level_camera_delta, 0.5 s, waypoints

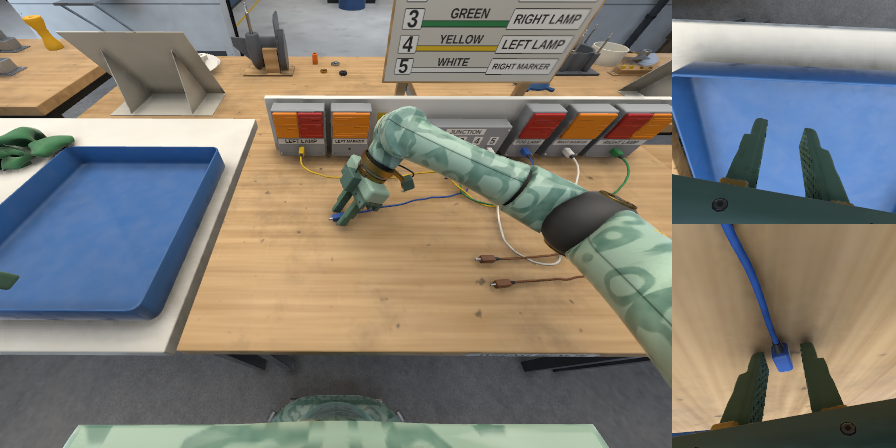R 11 410 332, -48 87 -14, 30 0 -95, 30. L -472 300 132, 3 99 15, -98 0 19, 30. Base. Head 0 53. Camera 427, 0 80 60, 100 0 0

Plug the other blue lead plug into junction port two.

R500500500500500500470 L500500500 B500500500
